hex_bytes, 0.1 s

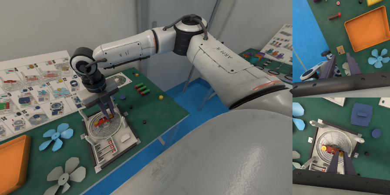R -171 385 263, 0 100 0, 70 0 71, 18. L -408 310 -57, 0 100 0, -36 0 93, 39. Base. Head -34 46. Camera 447, 0 72 70, 100 0 0

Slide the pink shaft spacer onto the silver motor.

800800800806803AD8FF1800800800800800800B10800800800800800
